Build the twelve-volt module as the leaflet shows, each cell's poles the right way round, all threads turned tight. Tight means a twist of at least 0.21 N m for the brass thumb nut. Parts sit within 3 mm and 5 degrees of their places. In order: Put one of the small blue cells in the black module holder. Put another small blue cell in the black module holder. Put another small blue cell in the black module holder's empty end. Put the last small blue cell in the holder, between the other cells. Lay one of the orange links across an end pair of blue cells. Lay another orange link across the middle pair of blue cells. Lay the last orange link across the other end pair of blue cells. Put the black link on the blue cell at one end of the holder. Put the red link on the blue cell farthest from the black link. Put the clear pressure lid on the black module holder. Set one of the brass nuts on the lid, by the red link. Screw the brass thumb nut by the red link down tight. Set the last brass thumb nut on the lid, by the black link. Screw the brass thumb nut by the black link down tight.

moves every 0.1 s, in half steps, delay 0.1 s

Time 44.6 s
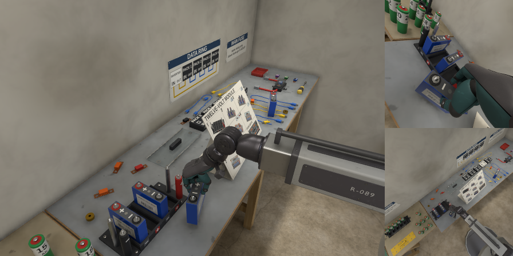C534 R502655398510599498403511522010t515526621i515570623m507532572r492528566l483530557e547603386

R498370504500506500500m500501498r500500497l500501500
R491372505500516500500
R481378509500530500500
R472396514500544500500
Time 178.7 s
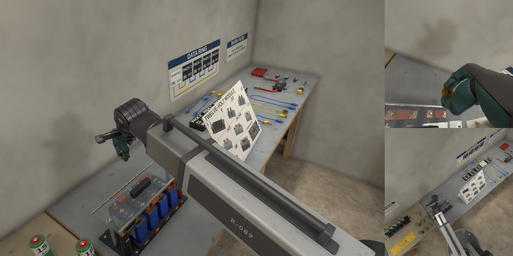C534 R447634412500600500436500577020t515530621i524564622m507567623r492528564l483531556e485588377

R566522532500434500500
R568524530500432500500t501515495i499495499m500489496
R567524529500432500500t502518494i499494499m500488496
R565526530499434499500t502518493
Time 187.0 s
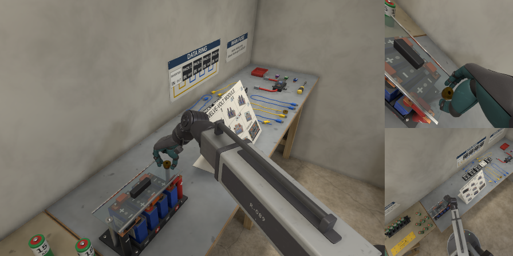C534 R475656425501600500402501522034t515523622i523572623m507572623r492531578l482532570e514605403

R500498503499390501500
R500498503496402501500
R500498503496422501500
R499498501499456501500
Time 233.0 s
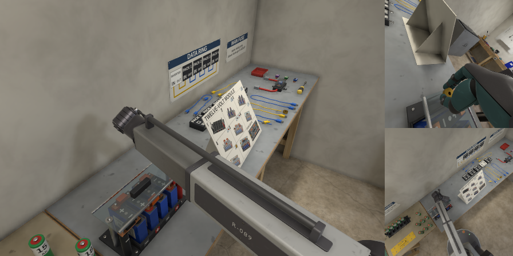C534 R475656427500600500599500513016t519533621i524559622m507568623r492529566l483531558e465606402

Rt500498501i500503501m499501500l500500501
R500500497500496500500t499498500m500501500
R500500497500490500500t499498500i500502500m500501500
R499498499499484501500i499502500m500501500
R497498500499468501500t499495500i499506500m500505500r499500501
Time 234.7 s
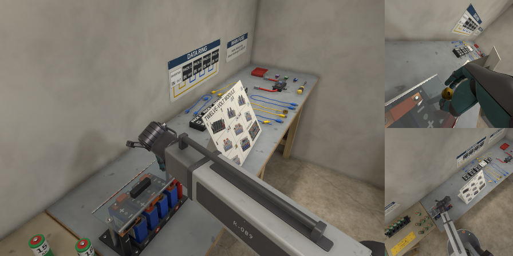C534 R475656426500600501523500597033t515524622i523572623m506572623r491531578l482533571e489606380

Rt500505499i500497500m500496500
Rt500505500i500493500m500492500
Ri500490500m500490500
Rt500498500i500496500m500496500
Ri500496500m500501500
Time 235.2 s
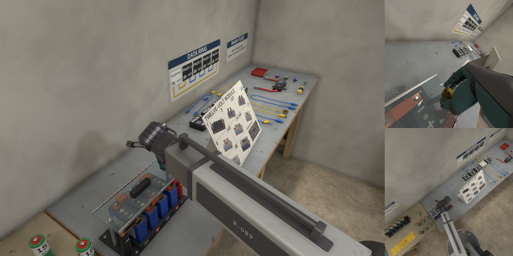C534 R475656426500600501523499597024t515526622i523564623m506566623r491531578l482533571e489606380

Rt501509497i500497499m500495498r500500499l501500500
Rt503527491i498488497m500486495r500499496l501499497
Rt505540480i497481493m499478490
Rt506542477i497480492m499476488r500499496l502499496
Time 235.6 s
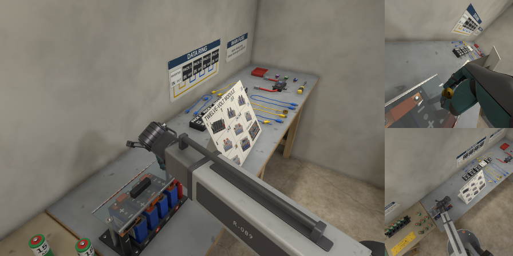C534 R475656426500600501523500597019t515529621i523561622m506566623r492531576l482532568e489606380

R500500503500502500500r500499496l502500496
R500500503499522499500t506539478i498482493r500499496l502500496
R503500503499544499500t506538480i498485495m504477489r500499496l501499496
R503500506500552500500t506534483i497487496m505479490r500499496l501499496
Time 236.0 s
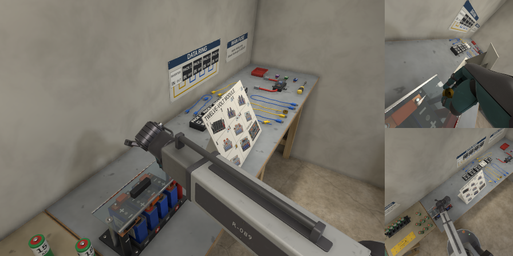C534 R474656426500600500538500593016t513530621i525559622m499564622r492530572l483531563e484606381

R501500507500554500500t506530486i496489496m507483492r500499496l500499496
R503500506500556500500t508526489i497492497m507485493r500499496l500500497
R503500506500556500500t510522491i498494498m503486494r500499496l500500497
R504500504500554500500t512520493i498495499m501486495r500500496
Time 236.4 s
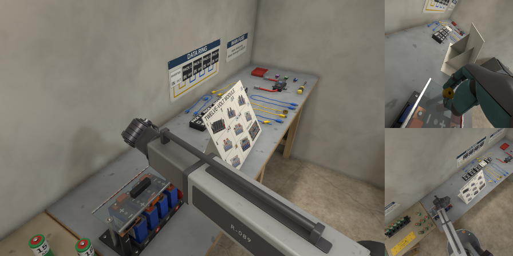C534 R474656427500600500571500570016t512531621i524557621m506567623r492528568l483531559e475606387

R506500503499554499500t507517494i498498499m500487495r500500496
R506500500499554499500t505517494m500483494
R507500499500554500500t504522491i498498499m499480492r500500497
R507498496500556500500t499519492i499497500m499477490
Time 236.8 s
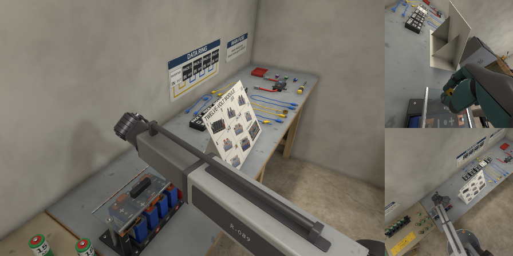C534 R475656428500600501595500532007t519537619i522552619m506567623r492528565l483530557e468606396

R507498493499552499500t499519491m499476489
R505498490497532500500t499521490m498475488r500501498
Rt498519492i499496499m497481494l501501500
Rt495509497i500497499m494487496
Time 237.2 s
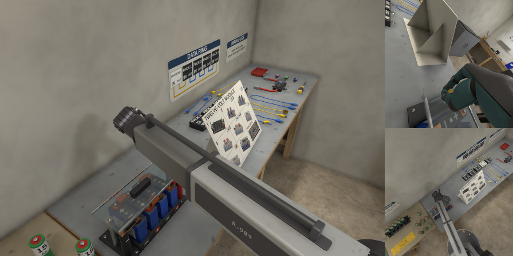C534 R476656428500600500599500513000t523544618i522552620m510564623r492529564l483531556e465606403

Rt494503499i501500500m495489497
Rt494500501i501502501m497490497
Rt494496501i501506501m498493497r499500502l501500503
Rt493487503i501512502m499501498r499501506l501499507
R498500489499498501500t492481503i501514502m499506499r499502513l500499510
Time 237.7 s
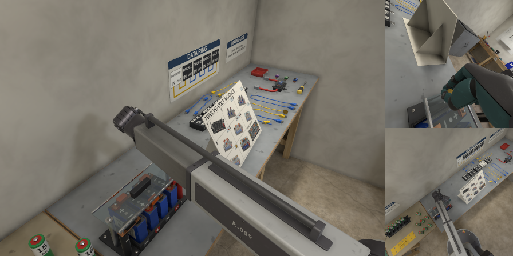C534 R476656428500600500599500513003t523542619i523555621m507566624r492529565l483531557e465606402

R498500491500496500500t491481503i500515501m499506499l499501511
R497498494500488500500t491484502m499505499
R499498499500478500500t497494501r500501503
R499498501500456500500t500499500m500501500l500501502
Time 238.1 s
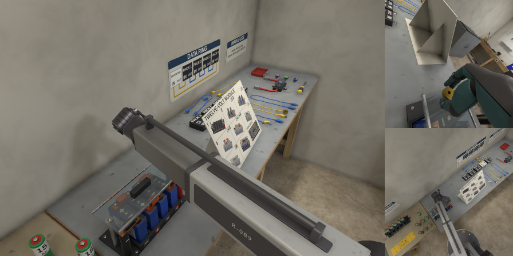C534 R475656427500600500598500520035t514521622i523571623m506573623r491531577l482531568e466606399

R497500503500436500500t501502500m500499500l500501502
R497500500500424500500
R499500499500416500500
R499500499500414500500
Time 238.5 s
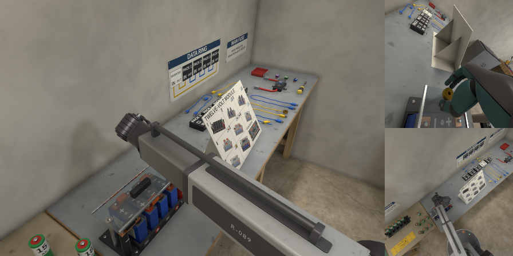C534 R475656427500600500576500565035t515522622i523572623m506572623r492532579l482532570e475606387

R499500499500414500500
R499502499501424501500
R499502499501442501500
R499502501501468501500
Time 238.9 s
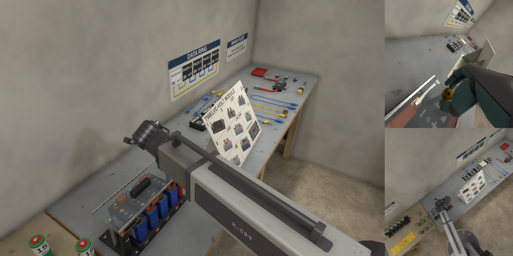C534 R474656426501600500522500598035t515522622i523572623m506572623r492532579l482532570e488606380

hold
R500500503500498500500
hold
hold
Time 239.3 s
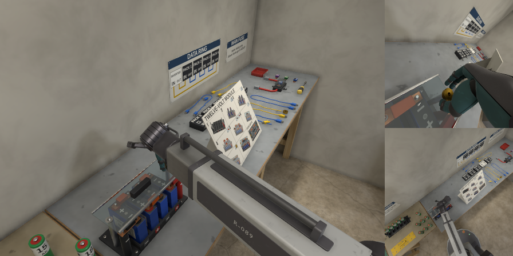C534 R474656426500600500517500599035t515522622i523572623m506572623r492532579l482532570e490606380

Rt500502500i500499500m500499500
Rt500506500i500496500m500495500
Ri500492500m500492500
Rt500505500i500491500
Rt500500499i500496500
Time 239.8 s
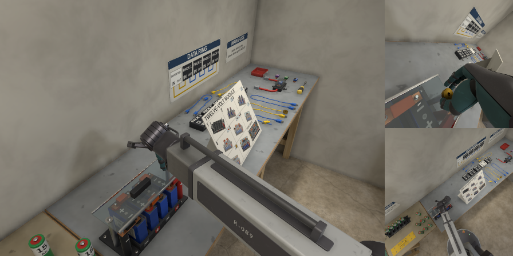C534 R474656426500600500517500599025t515526623i523566623m506566623r492532579l482532570e490606380

Rt500502499i500498500m500500499
Rt502519494i499493498m500492497r500499497l500500499
Rt504535485i498485495m499484493r500499496l501499496
R499500501500504500500t506544476i497479492m499478490
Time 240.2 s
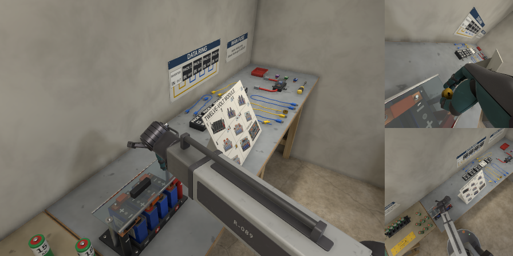C534 R474656426500600500517500599019t515528622i523560622m506565622r492531577l482532569e490606380

R500500503500520500500i498483493r500499496l502499496
R500500503500538500500t506541477m498478489r500499496l501499496
R500500503500546500500t506539479i497485495m495478490r500499496
R500500503500548500500t507535482i497489496m494481491r500499496l501499496
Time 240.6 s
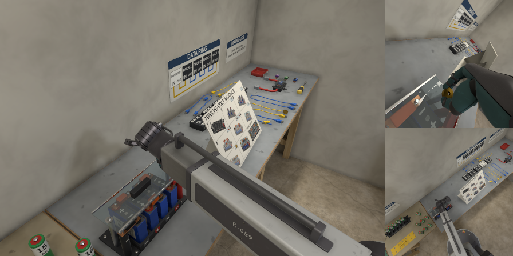C534 R474656426500600500540500592017t512529622i525558621m512566623r492530573l483531563e484606381

R501500504500548500500t509530487i497492498m494483493r500499496l501500496
R503500503500548500500t511526489i498495498m494484493r500499496
R506500500500550500500t514522491i499497499m497485494r500499496l500500497
R507500502499550499500t514520493i499498500m497485495r500499496l500500498
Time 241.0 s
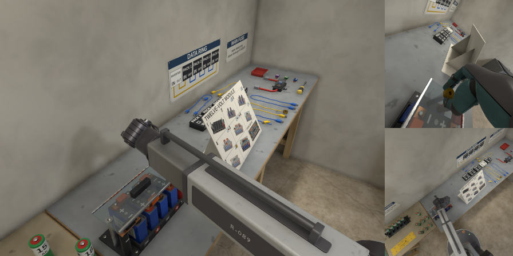C534 R474656427499600501569500572014t516533621i523556621m508568623r492529569l484531559e475606386

R509500498499550499500t503513495m498486495r500500496l500500498
R509500495499550499500t496513495i499497499m498485495
R506498495497550500500t494512495r500500497
R506500495497550500500t494512496i499496499m499485495r500500497
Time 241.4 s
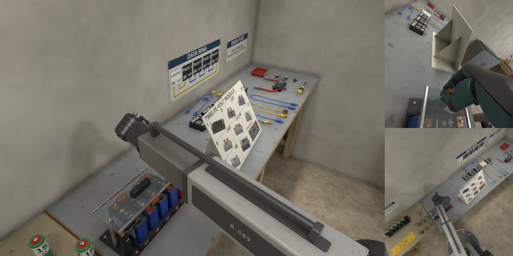C534 R474656428500600501591500543007t521539619i523554621m507567624r492528566l483531557e469606395

R506500492499550499500t496511496i500499500
R508500490499546499500
R506500489497528500500t498509497i500503501m499486496
R504498486497512500500t496503499i500503501m499489497
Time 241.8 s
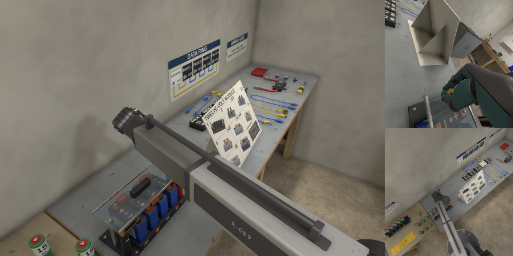C534 R475656428500600501599500514005t521540619i523554621m508566624r492528564l483531556e465606402

Rt495500500i500503501m498491497
R501500489t494498501i501503501m498492498r499501499l500500502
Rt494498501i501503501m498492498r499501500
Rt493495501i501505501m499496498r499501502l500501504
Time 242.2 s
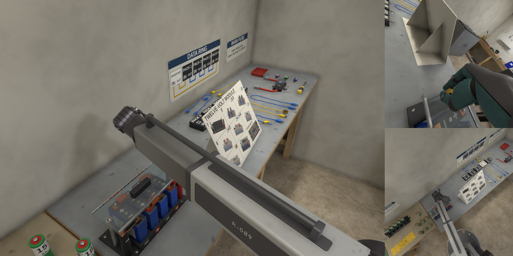C534 R476656428500600500599500513009t523538620i523558622m507566624r492529565l483531557e465606402

R498500491500500500500t492490501i500510501m499502498r500500503l500501510
R498500491500498500500t492486502i500513501m499505499r500502507l500501511
R498500491499494501500t492486502i500511501m499505499r500501506l500501510
R499498496500488500500t495491500i500506499m499503499l500501506
